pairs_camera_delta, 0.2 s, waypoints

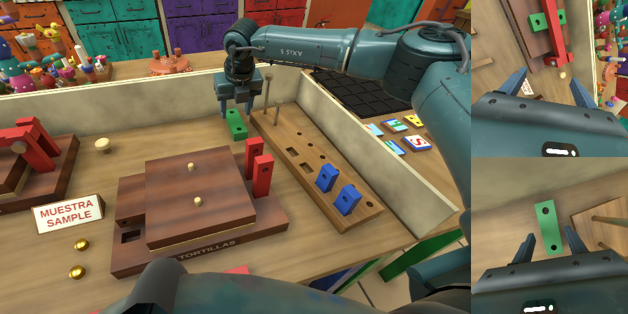R 0 -126 618, -6 51 86, 97 -19 18, 58. L -405 -46 301, -23 27 94, 27 -91 32, 86. Base. Head -16 46. Camera 413, 0 -70 -71

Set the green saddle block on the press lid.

R: position x=-1 y=+5 z=+7 rotation rx=-0.3 ry=+0.0 rz=-0.2 | L: position x=+0 y=+0 z=+0 | base forward=+0 left=+0 turn_left=+0.0 | head pan=+0.3 tilt=-0.1
